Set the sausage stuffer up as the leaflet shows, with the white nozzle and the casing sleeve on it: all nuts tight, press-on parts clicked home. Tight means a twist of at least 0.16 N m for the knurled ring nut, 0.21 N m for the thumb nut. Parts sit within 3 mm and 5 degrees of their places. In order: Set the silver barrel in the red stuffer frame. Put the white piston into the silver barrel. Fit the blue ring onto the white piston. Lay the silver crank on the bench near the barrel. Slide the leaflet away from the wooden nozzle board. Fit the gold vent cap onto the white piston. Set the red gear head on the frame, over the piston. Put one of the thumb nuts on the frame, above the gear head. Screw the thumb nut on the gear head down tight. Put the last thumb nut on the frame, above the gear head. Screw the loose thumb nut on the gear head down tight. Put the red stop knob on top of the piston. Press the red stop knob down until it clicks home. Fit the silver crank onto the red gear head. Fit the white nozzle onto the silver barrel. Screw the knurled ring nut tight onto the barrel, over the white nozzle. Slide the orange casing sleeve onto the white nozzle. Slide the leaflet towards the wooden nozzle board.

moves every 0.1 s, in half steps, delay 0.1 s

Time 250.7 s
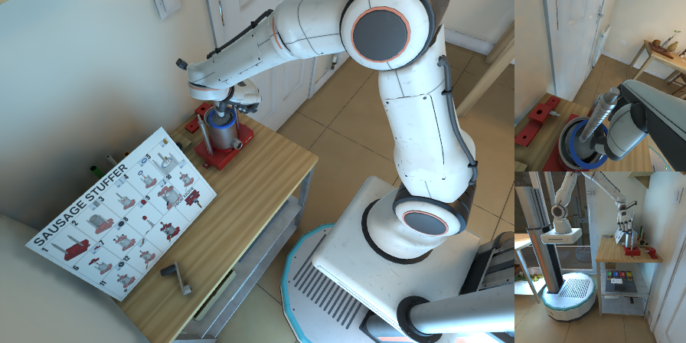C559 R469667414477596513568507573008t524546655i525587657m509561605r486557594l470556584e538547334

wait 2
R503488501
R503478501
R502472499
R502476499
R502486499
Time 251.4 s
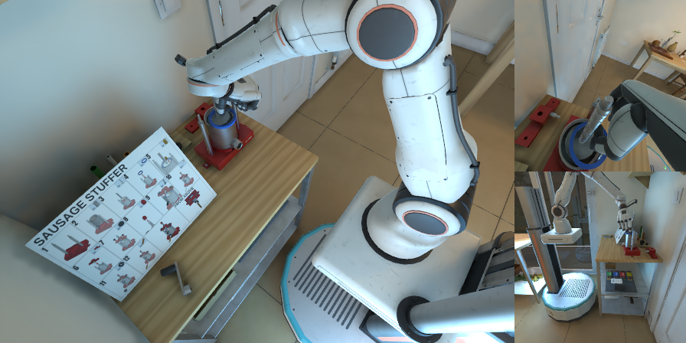C559 R469664414476596513568507573008t524546655i525587657m509561605r486557594l470556585e540545333

R503494501
hold
hold
R505498482498508497500t500503500i500497500
R508500463493520490500t500505500i500494500
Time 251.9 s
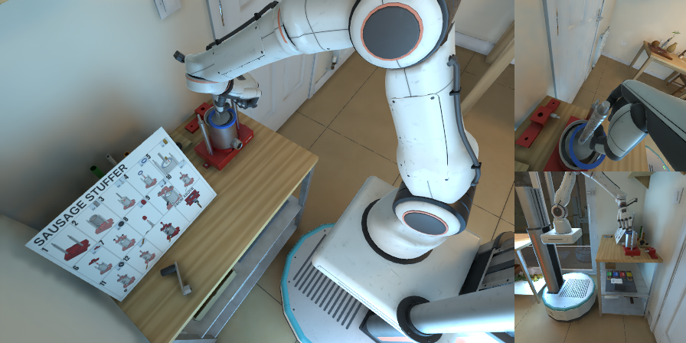C559 R469662414477596513568507573008t524546655i525587657m509561605r486557594l470556585e540545333

R511502442490530485500t500505500
R514506429486536480500t500504500i501495500
R513506435487534482500t500503500
R509504450490526485500t500503500
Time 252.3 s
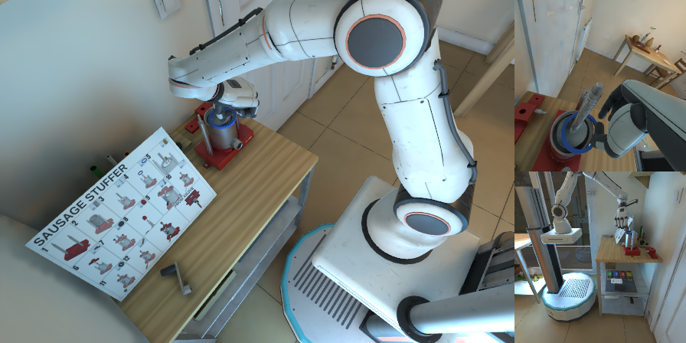C559 R471663402488599510582504558000t524551655i526582657m509561605r486557594l470556585e535548332

R507502471493514490500t500500499i500497499
Rt500502498i500495498m500500498r500500498l500500498
Rt500501500i500500499m499501501r500500501l501500500
Ri500501500r500500501
